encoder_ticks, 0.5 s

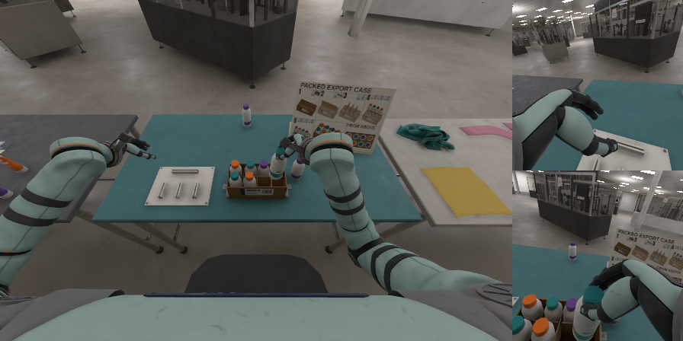R joints 23 12 -21 132 50 -123 112, 423 -75 265, 21 53 -82, 93 -36 1, 24, tips 13 19 105, 20 55 106, 5 57 105. L joints 4 58 0 126 59 -84 111, 448 350 242, 39 -43 -82, -74 -67 0, 44, tips 13 -11 105, 20 -67 105, 5 -68 105. Torso joints 407. Base. Head 0 53. Camera 71 2 650, 59 0 -81, 0 -100 0
2312,2185,1809,3555,2619,651,3320,24,13,19,105,20,55,106,5,57,105,2094,2703,2047,3479,2724,1091,3311,44,13,-11,105,20,-67,105,5,-68,105,407,0,0,2048,2049,2652

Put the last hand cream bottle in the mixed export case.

2319,2194,1700,3476,2500,783,3334,10,15,34,101,19,48,104,5,51,103,2092,2702,2047,3479,2723,1093,3310,44,13,-11,105,20,-67,105,5,-68,105,407,0,0,2048,2049,2651
